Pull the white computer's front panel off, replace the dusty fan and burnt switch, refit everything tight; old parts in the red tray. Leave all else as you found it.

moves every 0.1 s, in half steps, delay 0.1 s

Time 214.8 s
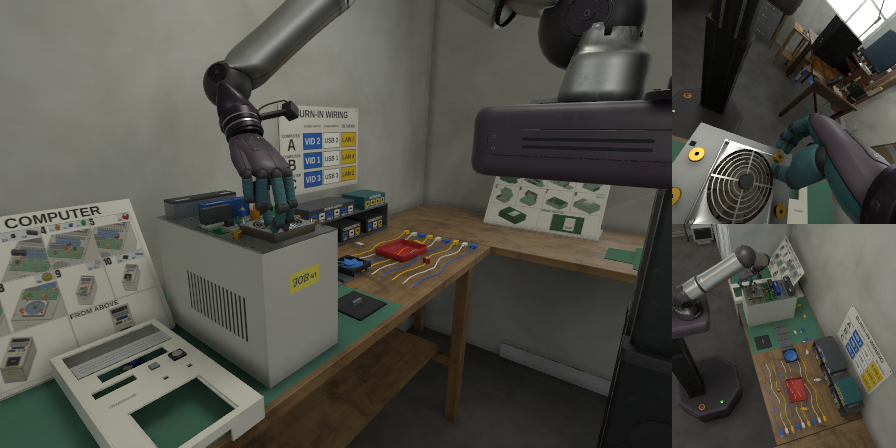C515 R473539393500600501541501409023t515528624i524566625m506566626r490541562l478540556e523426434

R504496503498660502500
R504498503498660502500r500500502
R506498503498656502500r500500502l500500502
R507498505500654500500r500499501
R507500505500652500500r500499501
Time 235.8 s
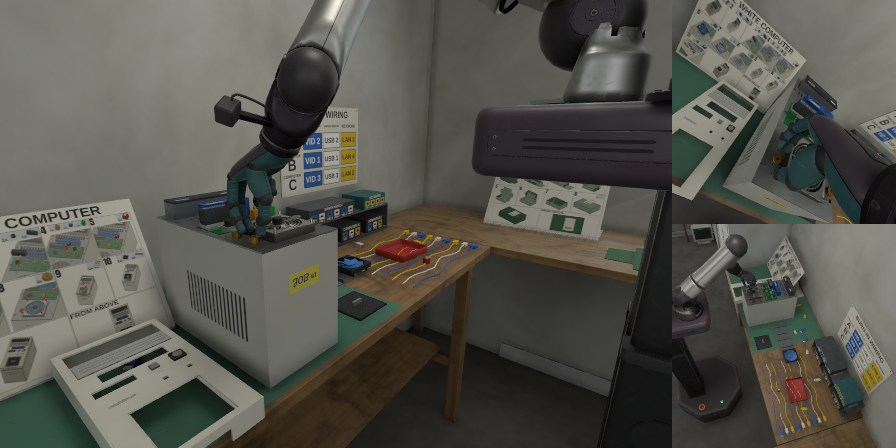C515 R465539392500600500424500565026t515527624i524567625m507567625r490541560l478540554e521418421

R519468534l500500503
R529482558r500500502l500500502
R538492576r500500502
R539504578r500500502
R535512567r500500502l501500501
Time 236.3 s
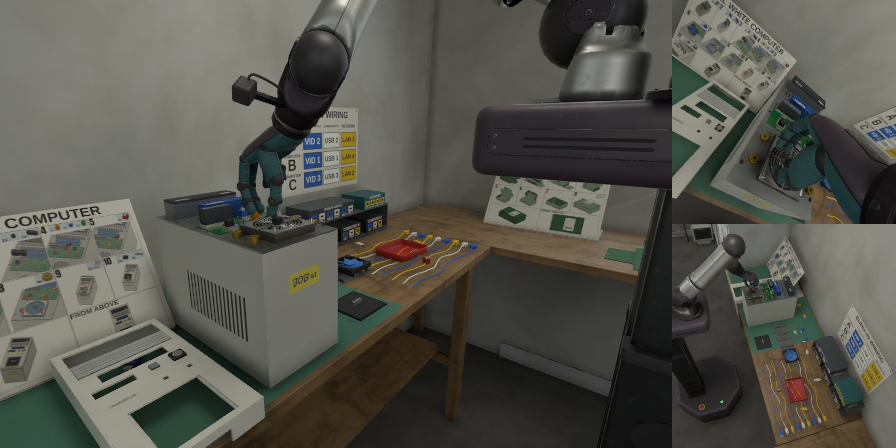C515 R470535403500600500424500565025t515527624i524567625m507567625r490540564l478540558e529413425

R523522545r500500502
R512526522
R507526509l500499501
R504520503
R504514501
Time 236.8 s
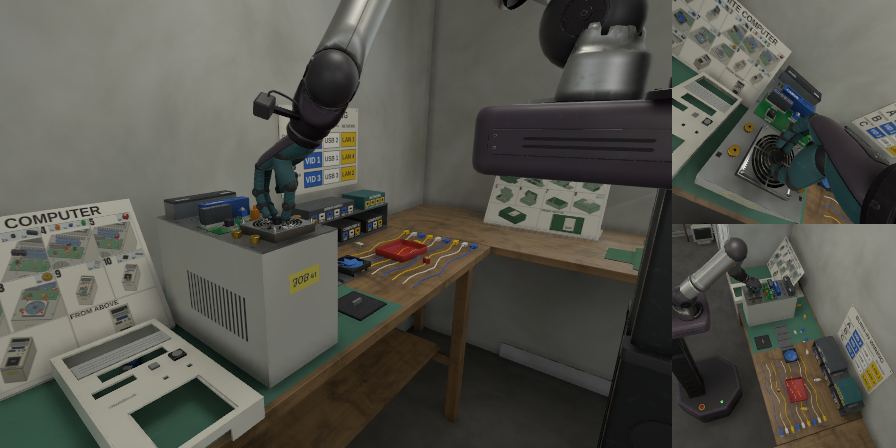C515 R472540408500600500424500565025t515527624i524567625m507567625r490540566l479539560e529415429

hold
hold
hold
Rt500504500i500495500m500495500
hold
R502502498i500495500m500495500
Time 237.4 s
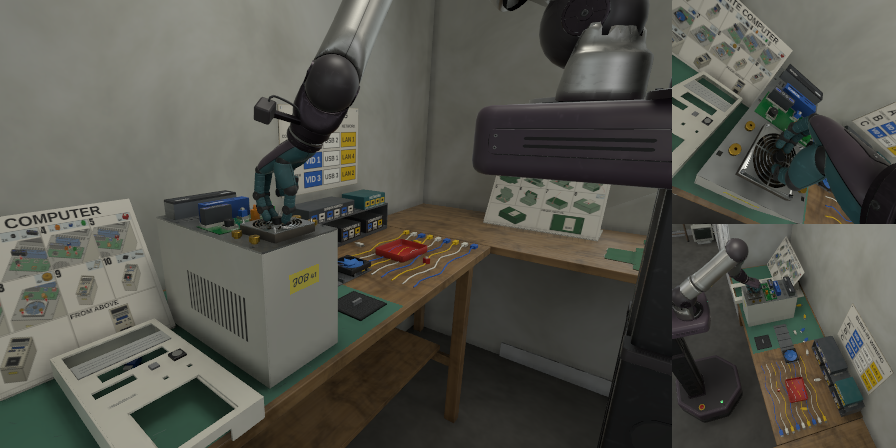C515 R472541408500600500424500565021t515528624i524564625m507564625r490540566l479539560e529416429

Rt500505500i500495500m500495500
R502502500t500505500i500495500m500495500
Rt501506500i500494500m500499500
Rt501506500i499500500
Rt500507499
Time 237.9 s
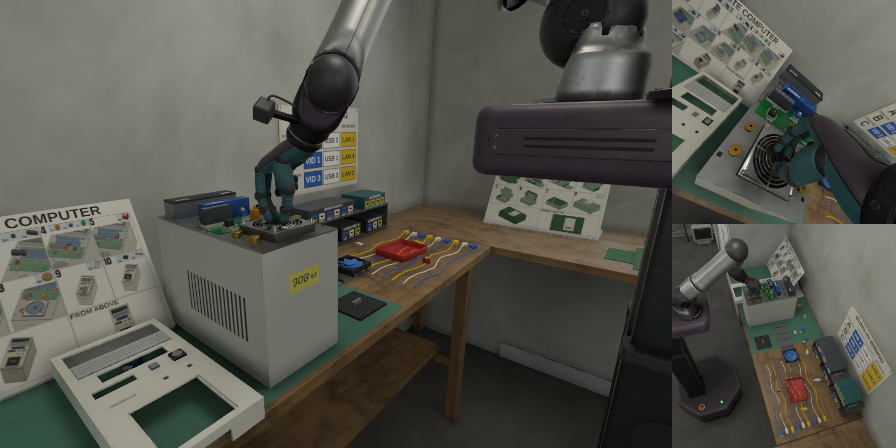C515 R472541408500600500424500565014t515531625i524559626m507561626r490540566l479539560e529416429

R504500499t501505499i499496499m500497499
R504496501t501510497i499491498m499493498r500500498l500500498
R504490501t502515495i498487496m499490496r500500497l501500497e508498503
R504484501t502518494m499491496
R504474499t502519493i498489496m500492496r500500497l501501497
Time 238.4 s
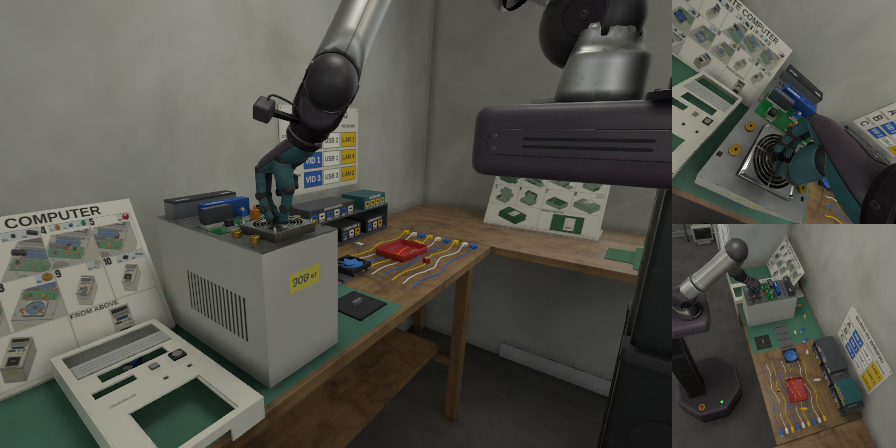C515 R472540408500600500424500565010t515533625i524557626m506558625r490540564l479539557e529415429

R504470501r500500497
R504470501l500500498
R502472500t502518494r500500497l500500498
R502480498
Rr500501497l500501498
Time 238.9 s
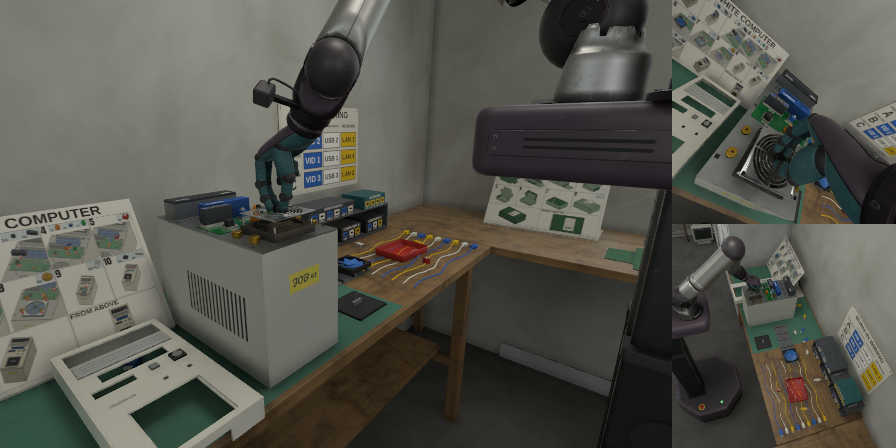C515 R472535408500600500424500565010t515533624i525557626m507558625r490540560l479540554e533411427

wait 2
Rr499501498l500501498
hold
R502496502
R492488511500502500500r500502499
R477478524498504502500
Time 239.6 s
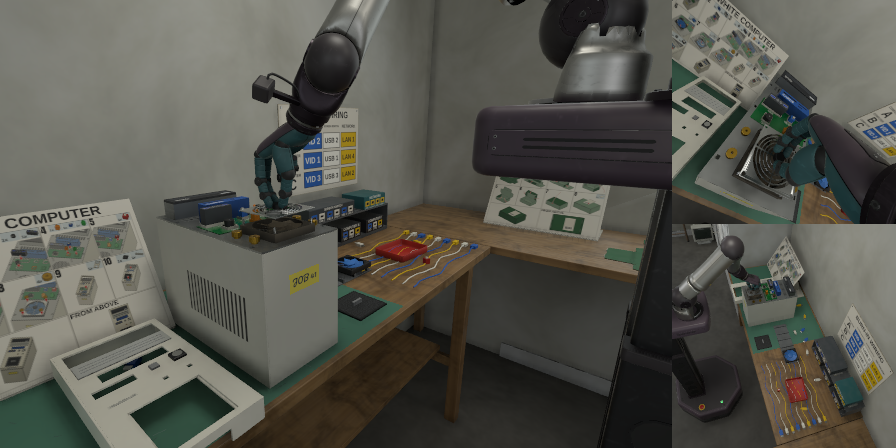C515 R472534408500600500424500565010t515533624i525557626m507558625r490542556l478541551e534410427

R454476543
R435478560498504502500
R418486573
R411492578e485530526
R408496584e480538531
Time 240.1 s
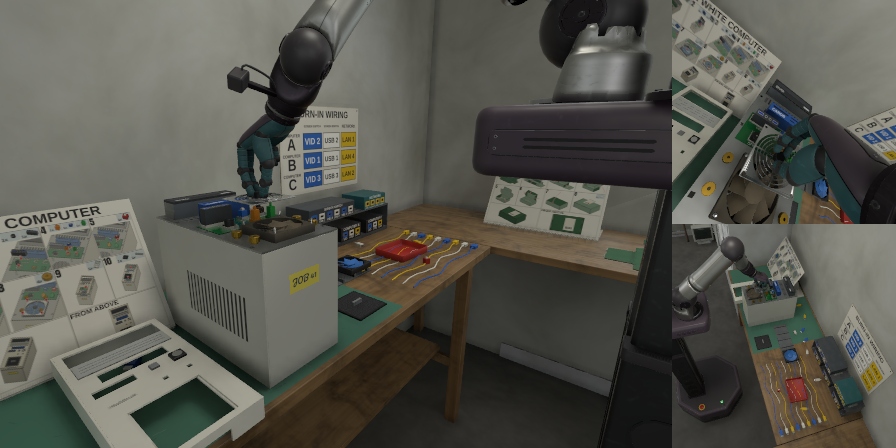C515 R459531419500600499426501567010t515533624i525557626m507558625r490543556l478541551e534412429

R406496583e476544530
R406496585e474548530
R406498583
R413504578
R425510570
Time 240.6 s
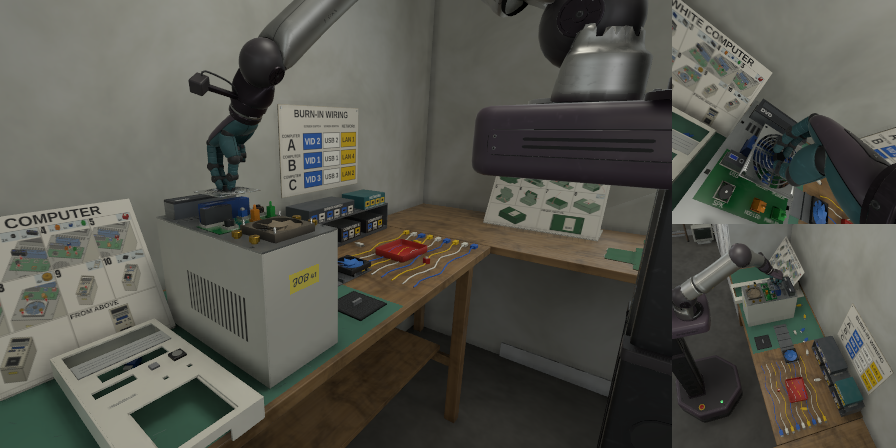C515 R440531435500600499426501567010t515533624i525557626m507558625r490543556l478541551e529421435

R447522548
R471528529
R490524512
hold
hold
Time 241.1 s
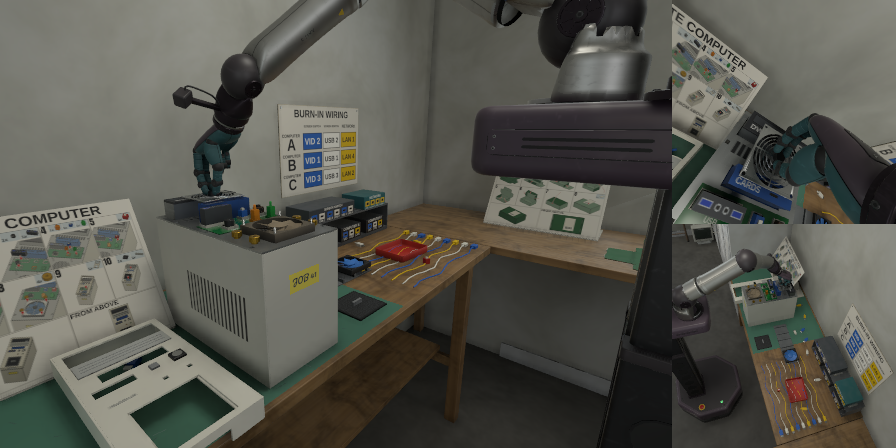C515 R433535442499600499426500567010t515533624i525557626m507558625r490543556l478541551e525428437

R502500500
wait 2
Rt502514496i498492497m499494498
Rt501505499i499497499m500498499
Rt500499500i500501500m500501500
R504496501t500497500i500503500m500503500
R504482499502500500500t500495500i500505500m500505500
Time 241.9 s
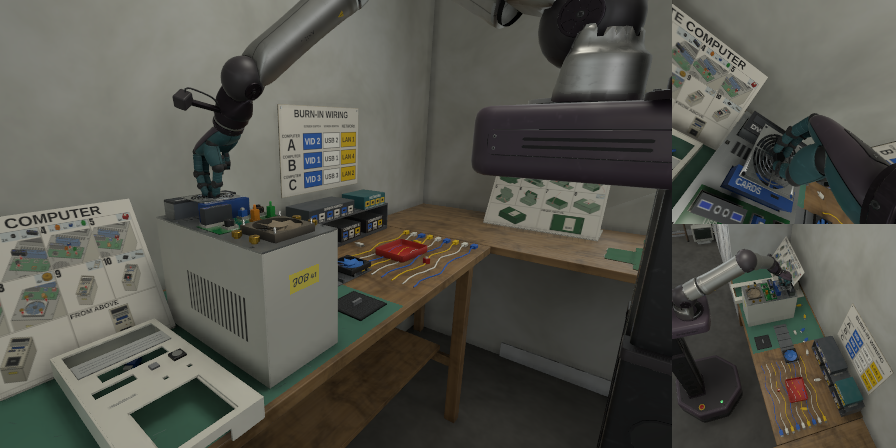C515 R433535442499600499426500567012t514532625i525558626m506560625r490543556l478541551e525428437

R504466499502500498500t501484499i500519499m500517499r500498504l500500503
R505462497t501474499i500528499m500527499l500499503
R509470495t500467500i499535500m500534500r500498507l501498506
R514480490t500470498i499529499m500531500r500500504l500499503
R521488485t500481498i499517499r500500504l500500503
